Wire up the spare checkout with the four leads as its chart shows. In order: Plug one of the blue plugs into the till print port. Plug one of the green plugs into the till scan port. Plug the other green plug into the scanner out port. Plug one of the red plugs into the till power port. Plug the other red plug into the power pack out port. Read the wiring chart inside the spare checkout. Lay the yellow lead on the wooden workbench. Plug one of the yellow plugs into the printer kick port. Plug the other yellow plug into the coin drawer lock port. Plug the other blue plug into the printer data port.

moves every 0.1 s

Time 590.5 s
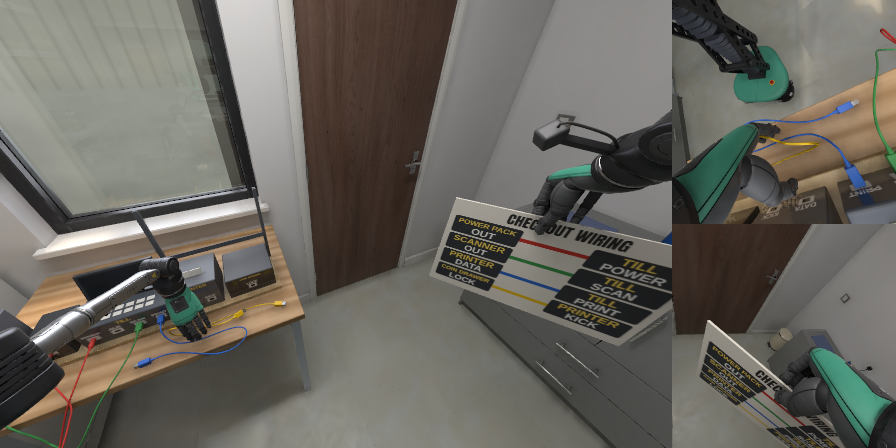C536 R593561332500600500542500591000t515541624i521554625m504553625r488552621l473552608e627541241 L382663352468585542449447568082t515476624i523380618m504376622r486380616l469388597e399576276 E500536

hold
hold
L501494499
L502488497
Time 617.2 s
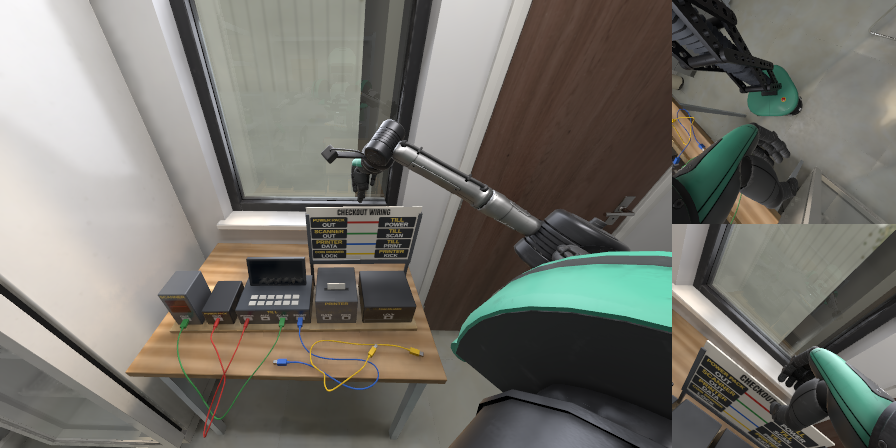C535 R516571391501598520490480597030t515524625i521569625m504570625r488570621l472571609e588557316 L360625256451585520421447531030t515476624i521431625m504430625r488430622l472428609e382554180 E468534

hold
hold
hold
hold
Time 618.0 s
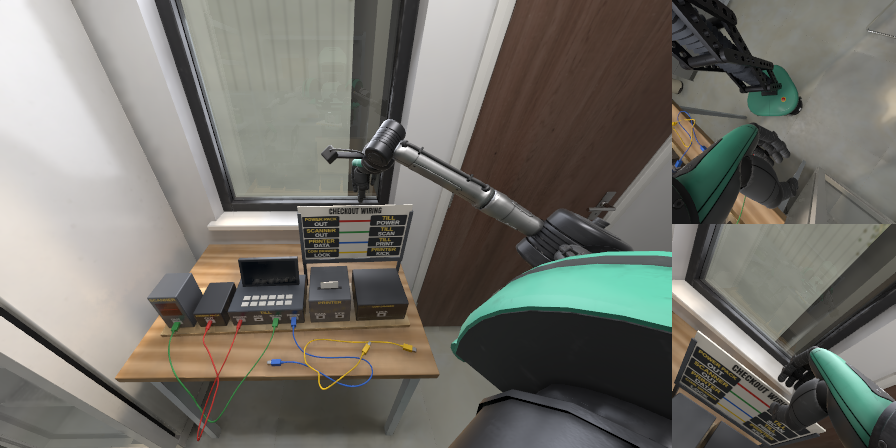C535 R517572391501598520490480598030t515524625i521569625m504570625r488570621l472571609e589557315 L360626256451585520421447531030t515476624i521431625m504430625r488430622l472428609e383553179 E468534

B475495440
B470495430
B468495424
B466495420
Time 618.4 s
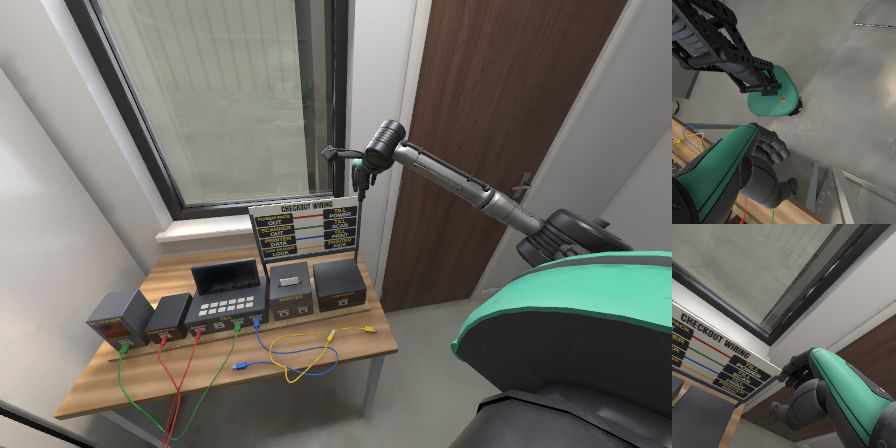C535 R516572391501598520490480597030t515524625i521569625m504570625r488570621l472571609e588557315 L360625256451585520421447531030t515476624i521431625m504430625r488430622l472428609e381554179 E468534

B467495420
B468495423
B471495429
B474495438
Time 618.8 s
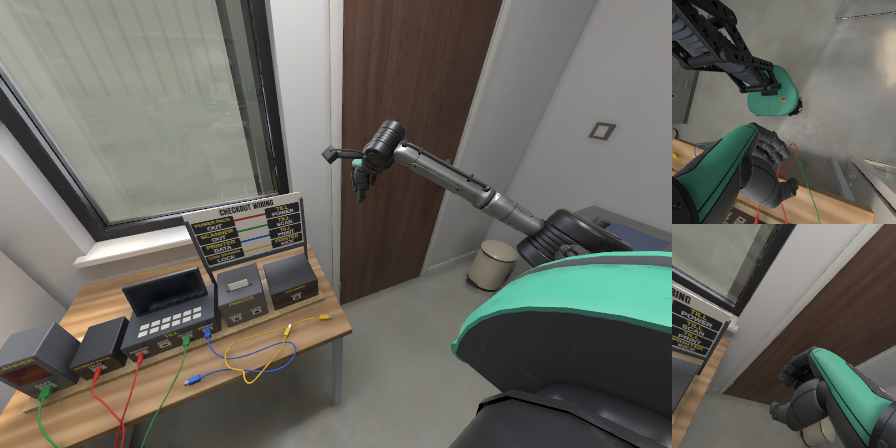C535 R516571391501598520490480597030t515524625i521569625m504570625r488570621l472571609e588557316 L360625256451585520421447531030t515476624i521431625m504430625r488430622l472428609e381554180 E468534

B479496450
B485497465
B492498480
hold
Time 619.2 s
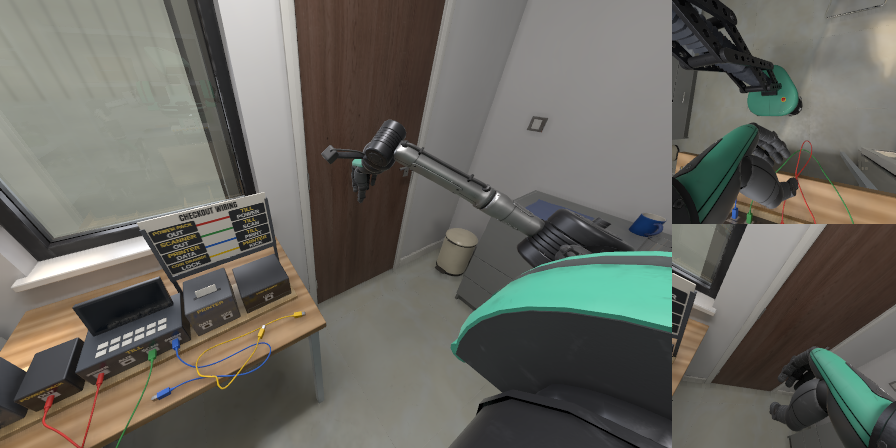C534 R516571391500598521490480597030t515524625i521569625m504570625r488570621l472571609e587557316 L359625257451585520421447531030t515476624i521431625m504430625r488430622l472428609e381554180 E468534

hold
hold
hold
hold
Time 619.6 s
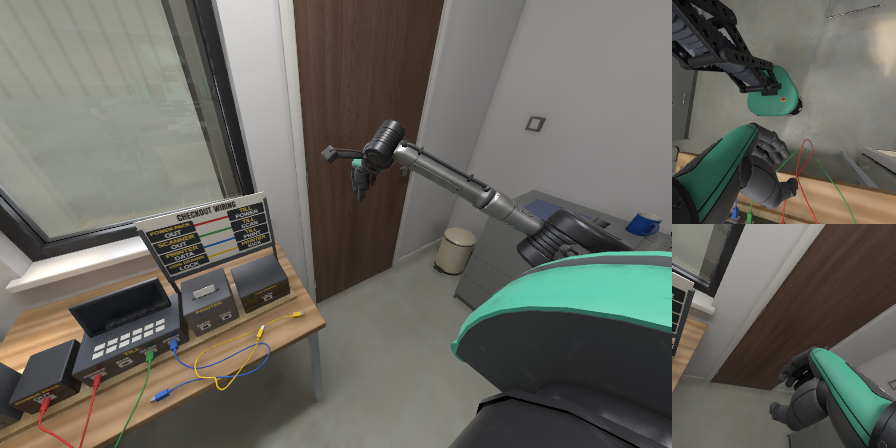C535 R517572391501598520490480597030t515524625i521569625m504570625r488570621l472571609e589557315 L360626256451585520421447531030t515476624i521431625m504430625r488430622l472428609e382554179 E468534

hold
hold
hold
hold
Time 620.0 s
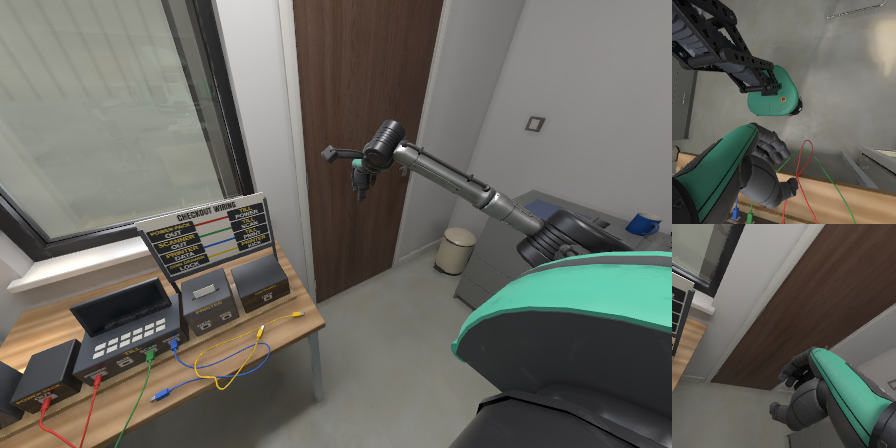C535 R516571391501598520490480597030t515524625i521569625m504570625r488570621l472571609e588557315 L360625256451585520421447531030t515476624i521431625m504430625r488430622l472428609e382554180 E468534

E509504
E533515
E565530
E594543
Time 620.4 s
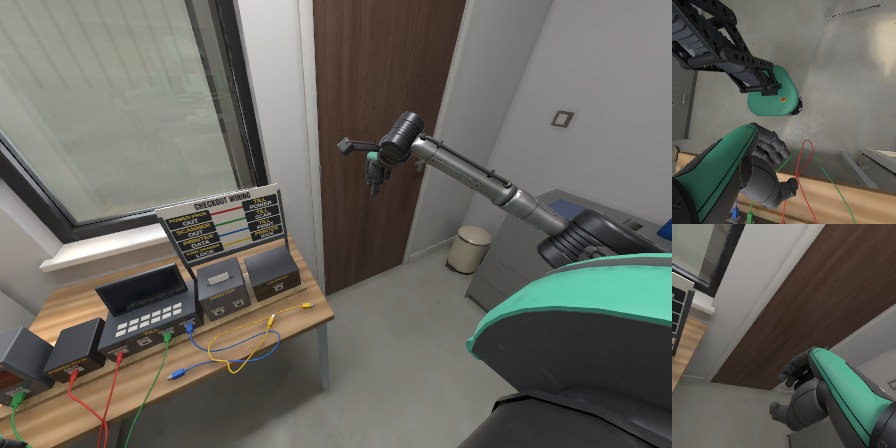C537 R532570389503598520499480598030t515524625i521569625m504570625r488570621l472571609e596556307 L363624270453585524424447539030t515476624i521431625m504430625r488430622l472428609e378553191 E474537

E607548
E598544
E569531
hold
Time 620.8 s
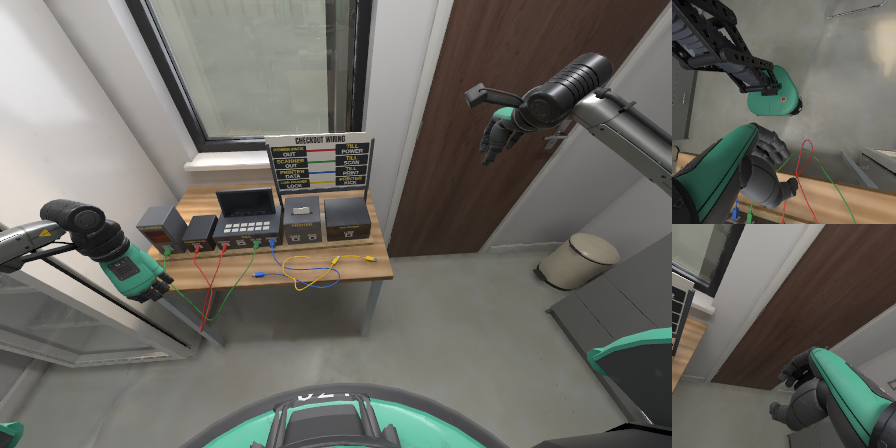C547 R591567365510598517538480590030t515524625i521569625m504570625r488570621l472571609e619552264 L390621321466585541445447565030t515476624i521431625m504430625r488430622l472428609e373549243 E497547

hold
hold
hold
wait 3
Lt500502501i500496501m500502499
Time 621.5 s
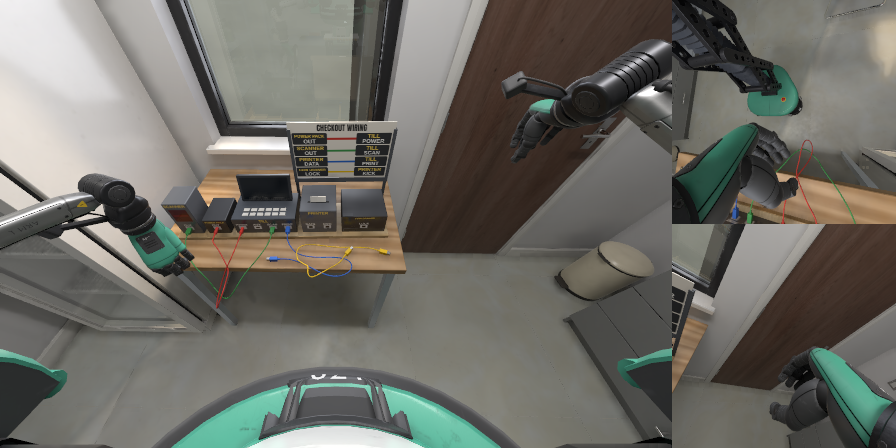C549 R599566360511598517542480588030t515524625i521569625m504570625r488570621l472571609e620552258 L395620327468585542449447568030t515476624i521431625m504430625r488430622l472428609e373548250 E500549

Lt499512502i498486502m500514490r500509495l501504499
Lt500521502i496477502m501524472r501526479l504519492
Lt500531499i495471498m502523461r502528462l507531474
Lm502511465r504517456l505527459
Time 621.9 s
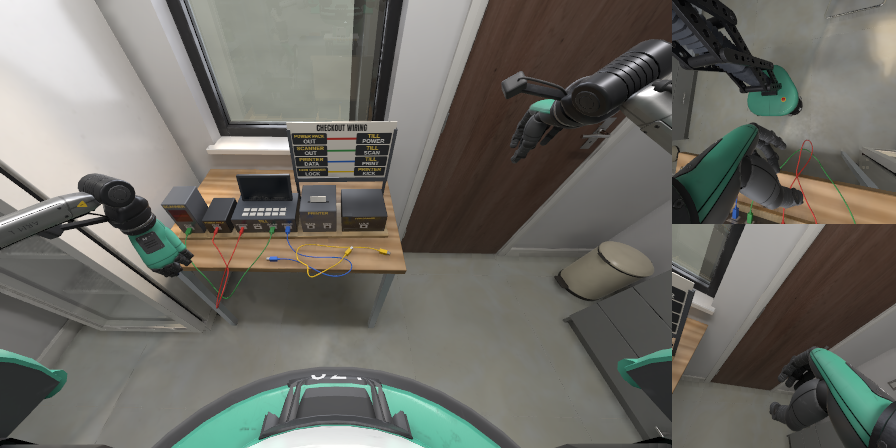C549 R599566360511598517542480588030t515524625i521569625m504570625r488570621l472571609e620552258 L395620327468585542449447568051t515497626i517407627m505455597r489455600l475449599e373548250 E500549

Lt500515497i498488497m501502481r501505467l504512465
Lm500501492r500500484l500501478
Lm500500495l500499491
Lr500500498
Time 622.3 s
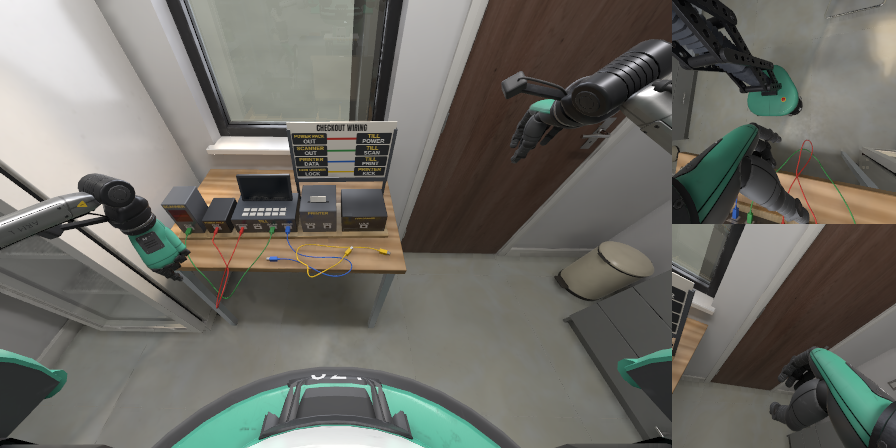C549 R599566360511598517542480588030t515524625i521569625m504570625r488570621l472571609e620552258 L395620327468585542449447568070t515512623i515395624m506457577r490460567l478461562e373548250 E500549

Ll500500498
L502500501
L506501503501499498500
L514502506503498495500
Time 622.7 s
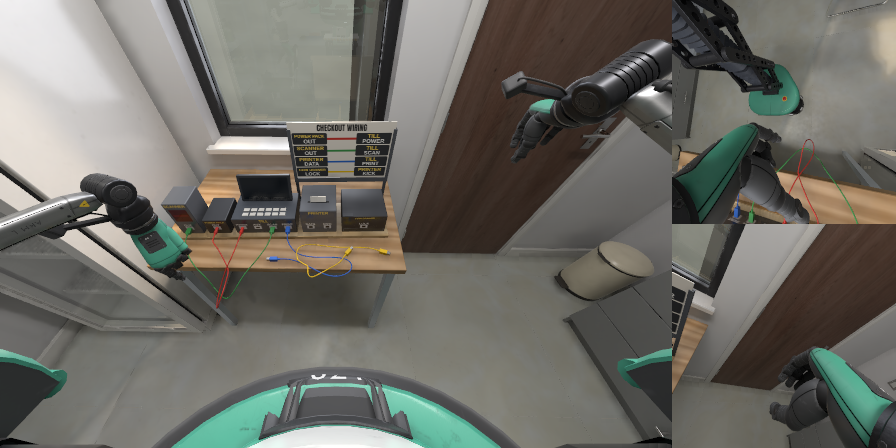C549 R599566360511598517542480588030t515524625i521569625m504570625r488570621l472571609e620552258 L396621328470585543448447567071t515512623i515395624m506457575r490460566l478461560e374549251 E500549

L522503509505498491500
L532504513507497488500
L540503516508495485500
L549502519509493482500e504508507
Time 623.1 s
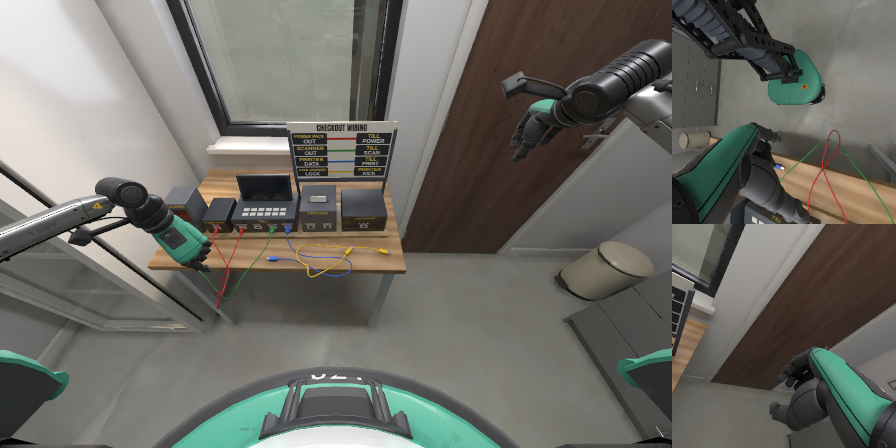C549 R599566360511598517542480588030t515524625i521569625m504570625r488570621l472571609e620552258 L410622333482585549435452559071t515512623i515395624m506457575r490460566l478461560e375552252 E500549

L556498522510492478500e505508509
L564493524510490474500e506510510
L569487525509488471500e507513510
L572481526509486468500e508514511
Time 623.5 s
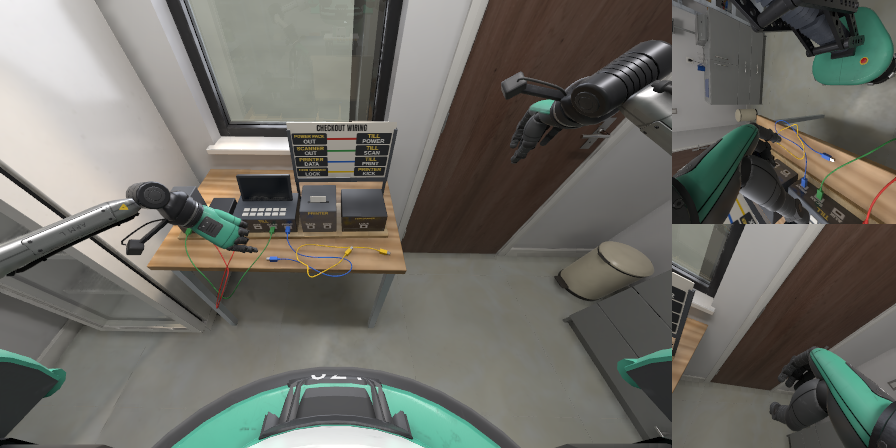C549 R599566360511598517542480588030t515524625i521569625m504570625r488570621l472571609e621552258 L437619343503581558414472542071t515512623i515395624m506457575r490460566l478461560e377556256 E500549

L573473526508484465500e509515511
L572466526506482463500e510515511
L569459526503480460500e512516512
L564454525500479458500e514517513
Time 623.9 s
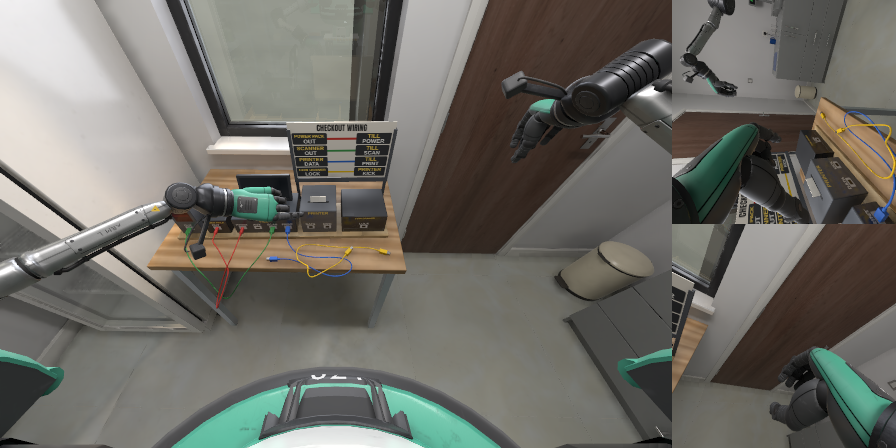C549 R599566360511598517542480588030t515524625i521569625m504570625r488570621l472571609e620552258 L466605354525570567403519517071t515512623i515395624m506457575r490460566l478461560e381562261 E500549

L556451525498478457500e515518513
L548450524495477456500e516518513
L538452524492476455500
L529455523488475456500
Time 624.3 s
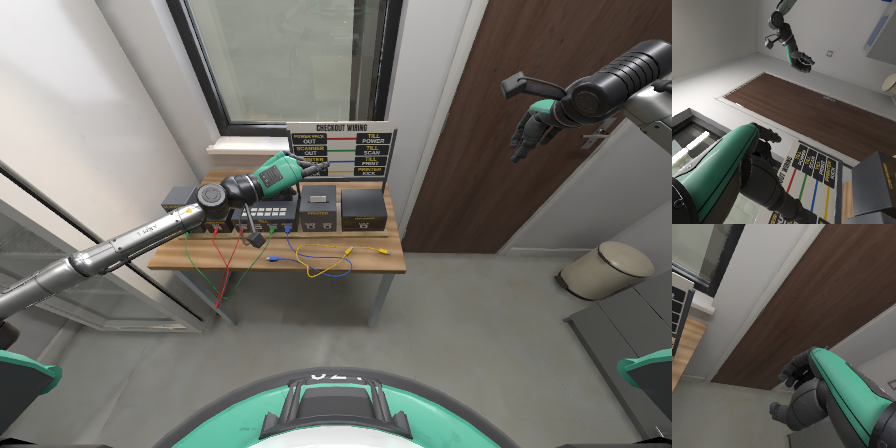C549 R599566360511598517542480588030t515524625i521569625m504570625r488570621l472571609e620552258 L484585364541557571430570485071t515512623i515395624m506457575r490460566l478461560e387568266 E500549

L521462521486475457500
L514470519484475458500e522518513
L508481515481476459500e523519511
L504489512480476461500e522515512
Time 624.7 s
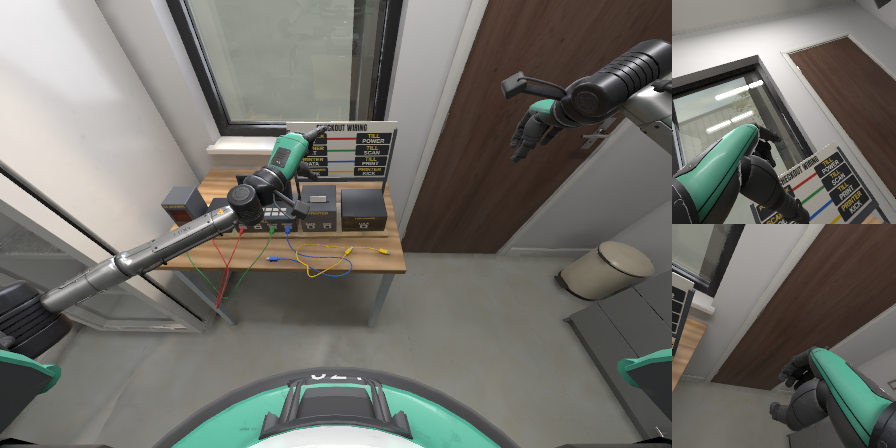C549 R599566360511598517542480588030t515524625i521569625m504570625r488570621l472571609e620552258 L490574371547550573487586450071t515512623i515395624m506457575r490460566l478461560e395574272 E500549

L502499508479477465500e523514512
L502508503478477468500e523512512
L502514498477478471500e523511511
L503518493476479475500e523509510
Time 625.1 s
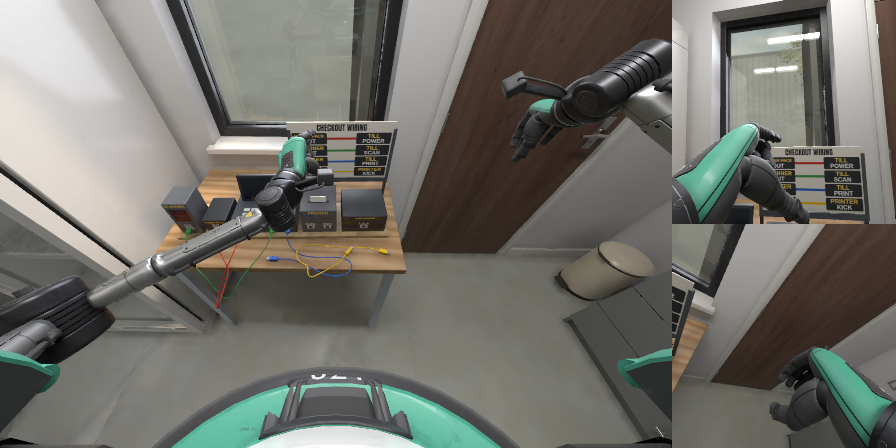C549 R599566360511598517542480588030t515524625i521569625m504570625r488570621l472571609e620552258 L490578372546552572539561431071t515512623i515395624m506457575r490460566l478461560e404579276 E500549

L503522488477480479500e522508509
L504523484478481482500e521507509
L505524480479483485500e519506508
L506523478480485488500e518505508
